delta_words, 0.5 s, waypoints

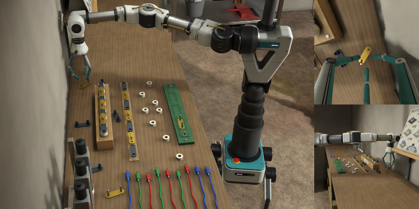R -383 1131 1702, 0 100 0, -76 0 65, 42, tips 0 -28 200, 24 13 200, -24 14 199. Base. Camera 1185, 0 61 79, 100 0 0

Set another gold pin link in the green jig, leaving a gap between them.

R down 6 near 4 tipaway 0 close 7t500502500i498499500m501499500 B500500500
